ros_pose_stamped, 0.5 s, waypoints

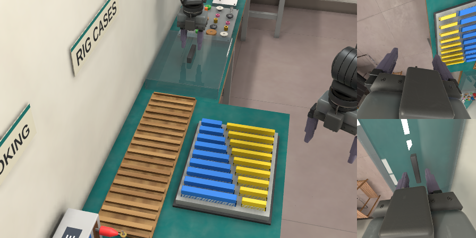R 131 -420 97, 0 0 -100, 43 -90 0, 45. L 449 209 228, 0 0 -100, 0 -100 0, 94. Base. Camera 1261 413 953, -60 -47 -65, -62 78 1
right_pose: {position: {x: 0.1314, y: -0.4203, z: 0.0970}, orientation: {x: -0.976, y: -0.219, z: 0.000, w: 0.001}}
right_gripper: {position: 0.0450}
left_pose: {position: {x: 0.4485, y: 0.2086, z: 0.2279}, orientation: {x: 1.000, y: 0.000, z: 0.000, w: 0.000}}
left_gripper: {position: 0.0940}
base: {forward: 0.0000, left: 0.0000, turn_left: 0.000}

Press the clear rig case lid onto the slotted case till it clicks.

right_pose: {position: {x: 0.1315, y: -0.4199, z: 0.0619}, orientation: {x: -0.975, y: -0.222, z: -0.001, w: -0.003}}
left_pose: {position: {x: 0.4485, y: 0.2088, z: 0.2280}, orientation: {x: 1.000, y: 0.000, z: 0.000, w: 0.000}}
base: {forward: 0.0003, left: 0.0000, turn_left: 0.000}
